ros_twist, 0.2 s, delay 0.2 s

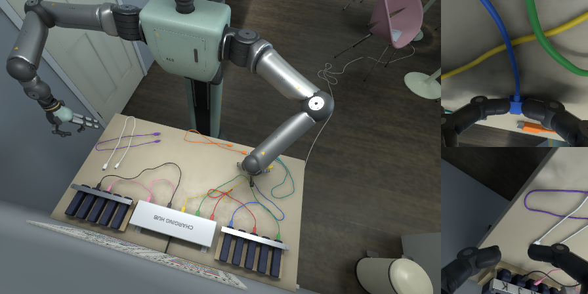R 466 -435 139, 19 16 -97, -65 76 0, 26, tips 0 -23 129, 23 101 130, 0 21 130, -23 103 129. L 331 388 6, -42 0 -91, 17 -98 -8, 10, tips 0 16 129, 23 -95 136, 0 -12 130, -23 -86 142. Base. Camera 768 305 966, -46 -8 -89, -26 96 5

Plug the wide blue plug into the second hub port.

right_twist: {linear: {x: 0.000, y: 0.000, z: 0.000}, angular: {x: 0.00, y: 0.00, z: 0.00}}
right_gripper: {position: 0.025}
right_thumb: {thumb_x: 0.000, thumb_y: 0.000, thumb_z: 0.000}
right_index: {index_x: 0.000, index_y: 0.000, index_z: 0.000}
right_middle: {middle_x: 0.000, middle_y: 0.000, middle_z: 0.000}
right_ring: {ring_x: 0.000, ring_y: 0.000, ring_z: 0.000}
left_twist: {linear: {x: 0.000, y: 0.000, z: 0.005}, angular: {x: 0.00, y: 0.00, z: 0.00}}
left_gripper: {position: 0.000}
left_thumb: {thumb_x: 0.000, thumb_y: 0.000, thumb_z: 0.000}
left_index: {index_x: 0.000, index_y: 0.000, index_z: 0.000}
left_middle: {middle_x: 0.000, middle_y: 0.000, middle_z: 0.000}
left_ring: {ring_x: 0.000, ring_y: 0.000, ring_z: 0.000}
cmd_vel: {linear: {x: 0.000, y: 0.000}, angular: {z: 0.00}}
